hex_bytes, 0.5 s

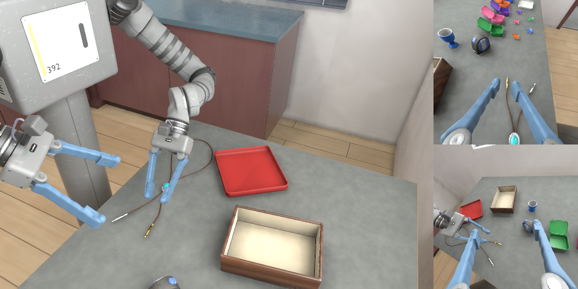R -204 436 435, 76 64 10, 3 12 -99, 124. L -144 600 578, -25 69 -67, -92 3 38, 28. Camera 692, 1 60 80, 100 -1 0

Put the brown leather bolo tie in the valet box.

80080080080080080000079483B98F6EE7E589CC6D
